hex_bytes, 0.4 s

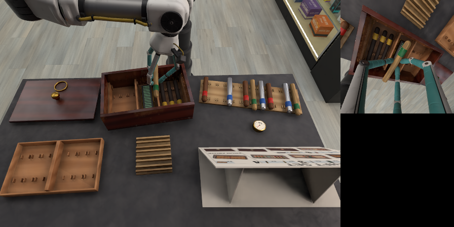R -65 547 482, -27 96 -2, -96 -27 -5, 20, tips 0 -18 199, 13 9 199, -13 9 199. Base. Camera 1541, -2 85 53, 100 2 0

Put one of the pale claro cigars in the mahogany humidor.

853C2896372781B76AF7F8008008008137F980A7F77F3803800800800
